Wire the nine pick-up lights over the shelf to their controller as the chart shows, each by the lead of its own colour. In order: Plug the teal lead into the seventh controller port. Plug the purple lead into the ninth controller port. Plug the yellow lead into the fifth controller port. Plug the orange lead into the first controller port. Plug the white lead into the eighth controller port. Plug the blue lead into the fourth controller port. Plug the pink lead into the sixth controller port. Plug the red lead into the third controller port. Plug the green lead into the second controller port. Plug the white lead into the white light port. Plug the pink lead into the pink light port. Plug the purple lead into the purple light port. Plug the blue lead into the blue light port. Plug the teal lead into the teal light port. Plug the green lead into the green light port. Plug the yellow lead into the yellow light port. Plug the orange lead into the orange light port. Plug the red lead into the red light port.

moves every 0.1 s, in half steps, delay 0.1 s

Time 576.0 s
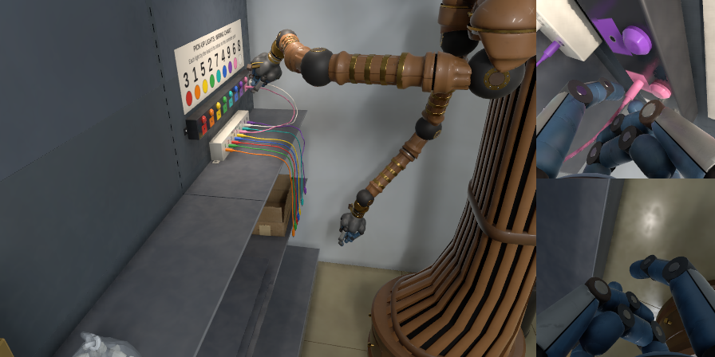C528 R581813651471595509568527432000t500528637i520501679m500475592r480500678e668667656 L479617677449573546416446493000t500471635i518501679m500527588r484502678e534568541

Lt500495489i499499499r499498500
Li498499500r501498501
Rt500507485
Rt500507486
hold
Lt500495488
Lt500495487
Rt500507485 Lt500495486
hold
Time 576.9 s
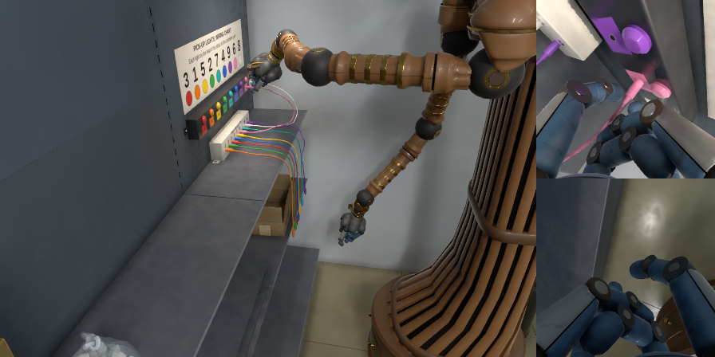C528 R581813651471595509568527432000t500528637i520501679m500475592r480500678e668667656 L479617677449573546416446493000t500471635i517500679m500527588r483500679e534568541

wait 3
Rt500507486
Lt500494487
hold
L507494495
L523482492
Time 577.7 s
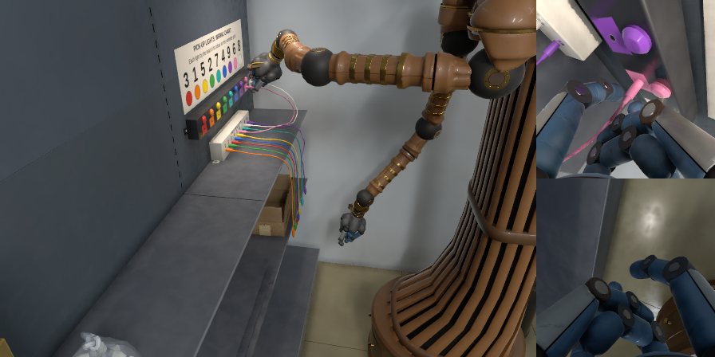C528 R581813651471595509568527432000t500528637i520501679m500475592r480500678e668667656 L479617677449573546416446493000t500471635i517500679m500527588r483500679e534568541

L542470487e494482489
Rt500506485 L566468483e492478484
L586474478e491486482
L595488475502496499500e492496484
Rt500507486 L599502473506492498500e493506486
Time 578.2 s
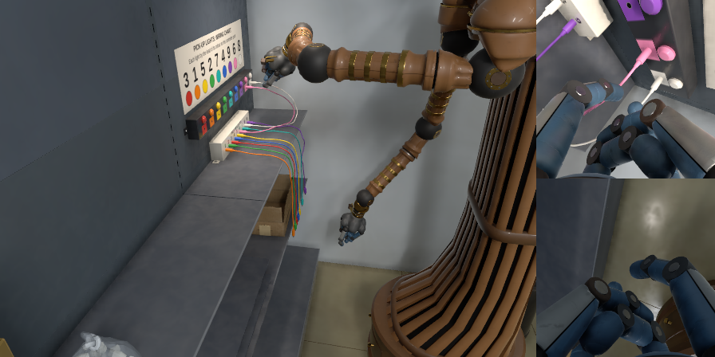C528 R581813651471595509568527432000t500527636i520501679m500475592r480500678e668667656 L495611673448572546416446492000t500471635i517500679m500527588r483500679e532564536

L590522472510484499500e497520491
L579540472514474497500t500494487e501534502
Re496502501 L569548473518470496500
L562550476520470497500
L559550475521470499500
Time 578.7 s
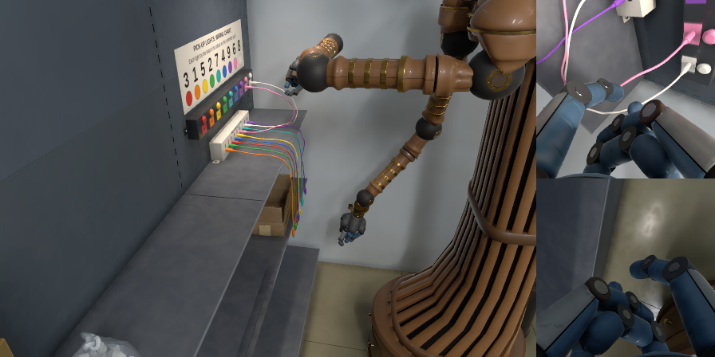C528 R581813652471595509568527432000t500528636i520501679m500475592r480500678e668667656 L517619665441567545420450467000t500471635i517500679m500527588r483500679e531570533

L559554475518468498500
L558548477518468498500
L558550477518470498500
L555552476519470500500
Rt500507486 L551552477521468499500
